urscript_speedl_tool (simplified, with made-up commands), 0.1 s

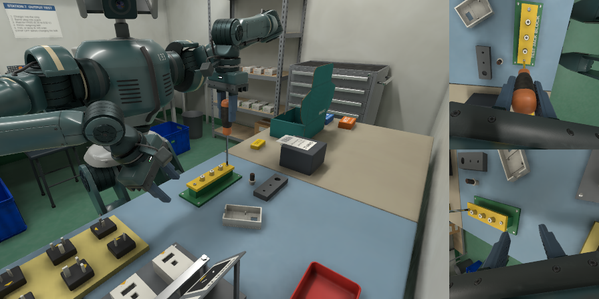R -130 317 466, 36 86 35, -23 45 -86, 50. L 5 210 655, -1 100 0, -67 0 74, 30. Base. Camera 413, 0 43 90, 100 1 0

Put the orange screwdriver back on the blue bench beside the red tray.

right: speedl(in_tool([0.069, -0.068, -0.059, 0.00, 0.24, -0.51]), a=5)
right: rq_move(140)
left: speedl(in_tool([0.002, 0.002, -0.060, 0.00, 0.00, 0.00]), a=5)
left: rq_move(255)
set_base([0.000, 0.000, 0.00])
